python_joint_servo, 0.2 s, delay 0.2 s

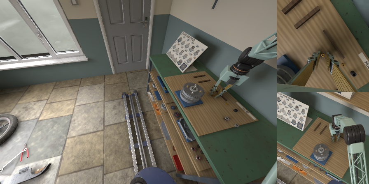R joints -20 45 91 0 44 -2, 827 286 37, 0 0 -100, 37 -93 0, 25. Torso joints 42. Camera 25 272 646, 38 52 -77, 81 -59 0
arm.servo_j([-0.344, 0.777, 1.593, -0.001, 0.774, -0.029])
arm.gripper.move(0.025)
torso.move(0.042)

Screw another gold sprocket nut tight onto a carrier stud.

arm.servo_j([-0.344, 0.777, 1.594, -0.001, 0.772, -0.030])
arm.gripper.move(0.009)
